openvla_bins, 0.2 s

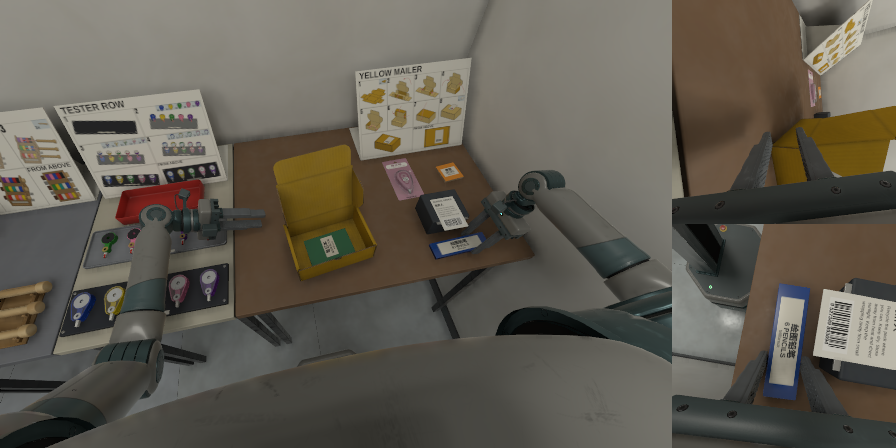R 422 54 843, -24 56 79, -24 -82 51, 55. L -233 -16 820, 85 -4 52, 40 -60 -69, 40. Base. Head -12 58. Camera 763, 0 -53 -85

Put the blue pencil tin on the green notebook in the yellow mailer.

127 128 128 128 128 128 91 128 128 128 128 128 128 79 128 128 128 128 128
